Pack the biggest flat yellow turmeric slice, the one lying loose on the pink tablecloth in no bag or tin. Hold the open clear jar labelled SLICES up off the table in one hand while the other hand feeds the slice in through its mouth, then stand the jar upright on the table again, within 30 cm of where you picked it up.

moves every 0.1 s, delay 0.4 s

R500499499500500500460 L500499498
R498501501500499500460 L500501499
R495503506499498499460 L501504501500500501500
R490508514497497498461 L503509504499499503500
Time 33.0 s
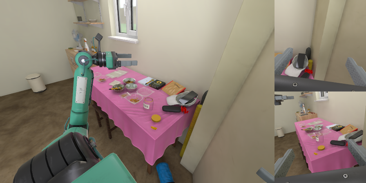C532 R586576285467507594594495534110e612642173 L499545387596508525525500403110e424626348

R485513524495495496500 L505515507498499505500
R482518532493494495500 L506522510498499507500
R479521536492493495500 L507528513498499508500
R477523537492492495500 L508532515497498509500
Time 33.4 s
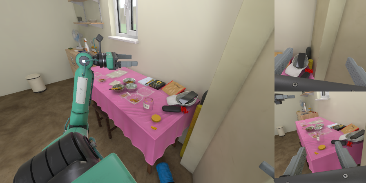C532 R584577287465509593593495536049e612642175 L500546388596509525526500403110e424627348

R477524537492492494500 L508533515497498509500
R478525537492493494500 L509533515497498509500
R479526536492493495500 L509533516497498509500
R479526535492493495500 L508533516497498510500
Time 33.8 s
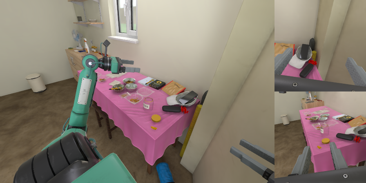C532 R576585302457521588589493545039e614641189 L503557393594520527527500404110e422627346

R479527535493493495500 L508533515497498510500
R480527535493493495500e489495535 L508533515497498509500
R480528534493494495500 L508533516497498509500
R480529534493494495500 L508533516497498509500
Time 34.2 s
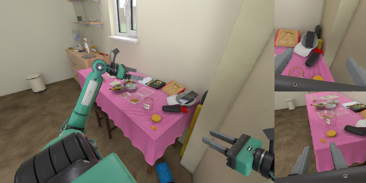C532 R568595317451534580584492554039e614638205 L506570400591532528530499405110e420627344

R481530533493494495500 L508533515497499509500e501496504
R481529533494494495500 L508533515497499508500
R481530533494494496500 L508532515497498508500
R481531532494494496500 L508532515498498509500
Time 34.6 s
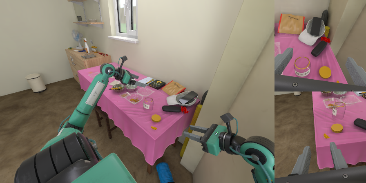C532 R558609335445547569576493565039e610635220 L510588408583548528533499406110e417625344

R482531531494494496500 L508532515498498509500
R483531531494495496500 L507529514498498508500
R483531531494495496500 L507526513498498506500
R484528527495495496500e473488530 L505522511498499505500
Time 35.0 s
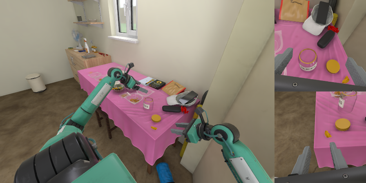C532 R551621348443556560570495571039e604631234 L514601414577558527534499406110e418623346

R487523521496496497500e475490525 L504517508498499505500
R491516515498498498500 L503511504
R495509509499499498500 L502506502500500502500
R498505504 L501503500
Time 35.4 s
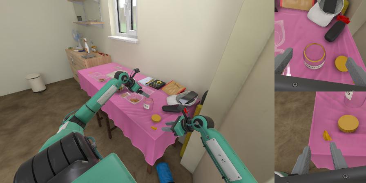C532 R543637364441566547562499578039e595625248 L517616422568568527537500407110e419620349

hold
hold
R500498498500500500500
hold
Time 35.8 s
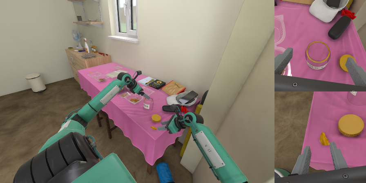C532 R540644370442569543559500581039e587621256 L519621424565572526537500407110e421619351

hold
L500497498
hold
hold
R500499499
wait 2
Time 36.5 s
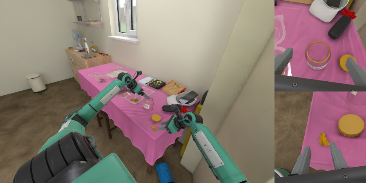C532 R539644371442569543559500581039e587621257 L519621424565572526537500407110e421619351

Re508489503
Re517480504 Le503503500
Re520475504
Re518474505 L500499498
Re515474505
Re513473506
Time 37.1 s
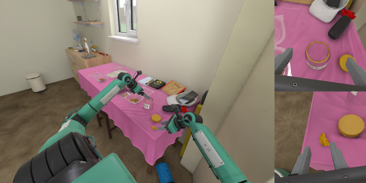C532 R539644371442569543559500581039e588619257 L519621424565572526537500407110e421619351

R500499499e509475506 L500499499
R499500501e500487506 L501503499501500498500
R496501503 L502508500502500495500
R493504505 L504517501504500491500
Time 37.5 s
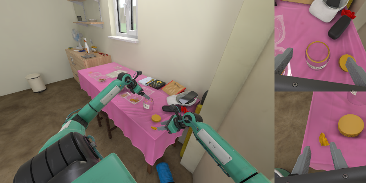C532 R539644371442569543559500581039e597608258 L519621424565572526537500407110e422620351

R491506508500499500500 L506523502505500487500
R489510510 L508528502506500485500
R488512511 L510530503507500484500
R490512509 L512530505507499484500e521537472
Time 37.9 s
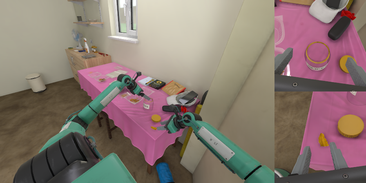C532 R538645372442569543559500581039e598602260 L519623424567569527537500407110e422622349

R493511506 L513527505507499485500
R496510503500499500500 L513521504505500489500
R496507501 L512515503503500492500
R498504500 L508508502502500495500
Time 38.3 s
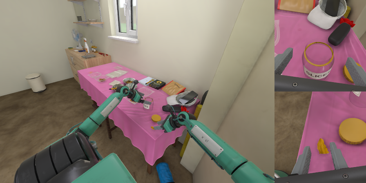C532 R534650377441569542558500581039e591604264 L523635425580551532537500407110e425636338

R499501499 L505503501
L502500500501500499500
R499499499
hold
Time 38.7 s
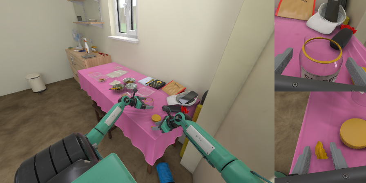C532 R532654379441569541558501582039e585605266 L528645428587533535538500407110e434646330

hold
hold
hold
R501498497
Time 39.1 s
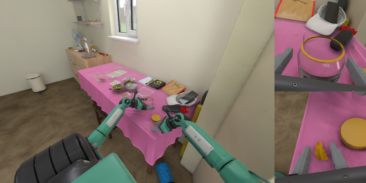C532 R532655379441569541558501582039e584605267 L530647428588531536538500407110e435648330

R500497496
hold
R500498499
hold
R500499499501500500492 L500498499500500500481
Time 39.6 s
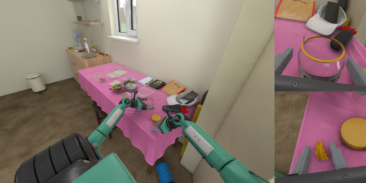C532 R532655379441569541558501582039e584605266 L530647428588531536538500407110e435648330

R500500498
R500502498 L500498499
R500503498
R500504498
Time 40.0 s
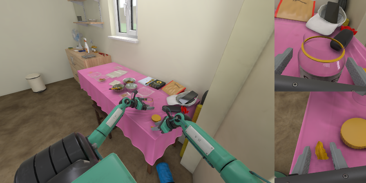C532 R532655379441569541558500582039e585605266 L530647428588531536538500407110e435648330

R500504499
R500499498
hold
R500499499
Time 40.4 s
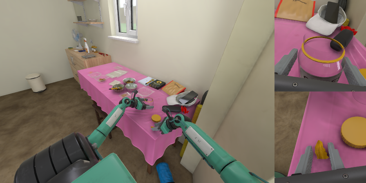C532 R532656379441569542558500582031e585606266 L530646429588531536538500407091e435647330

hold
hold
hold
R500499499500500500497 L500499499500500500497
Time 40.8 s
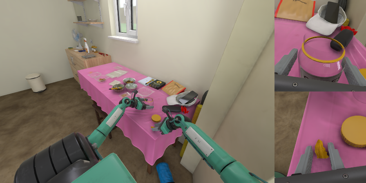C532 R532656379441569542558500582031e585606266 L530646429588531536538500407091e435648330

hold
R500499499500500499497 L500498499500500500497
hold
R499499499500500500497 L500498498500500500497
hold
R499499498500500500497 L500499499500500500497
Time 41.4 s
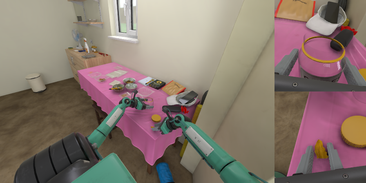C532 R532656379441569541557500582028e585606266 L530647429588531536538500407088e436648330

hold
R500499499501500500497 L500499499501500500497
hold
hold
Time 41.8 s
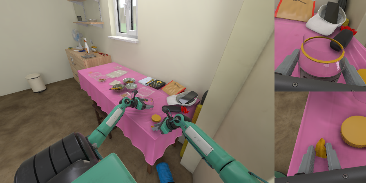C532 R532656379441570541557500582023e584606266 L530646429588531536538500407082e435647330

L500499499500500500497
hold
hold
R500492499500502500500 L500493499
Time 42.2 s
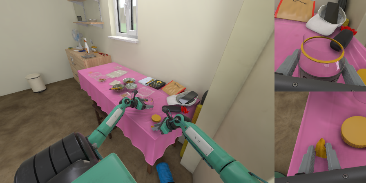C532 R532656379441569542557500582023e585606266 L530646429588530536538500407079e436648330

R500484499499504500500 L500486498502501501500
R501470498499508499500 L500474496506501502500
R500459496499512498500 L500466492508502502500
R499455493499516499500 L500465482512503502500
R498457492498518499500 L501470472515504503500e488500492
R497460490498518499500 L501480465516505504500e487504485
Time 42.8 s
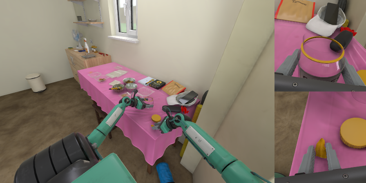C532 R532654379442569543559500581023e586605266 L530645429588531536538500407079e435647331

R496463489498518499500 L501487462517505504500e486506481
R496466488498519499500 L502492459517505504500e486507479
R496467488497519499500 L502493459516505504500
R497468491497519499500 L502494460516505504500
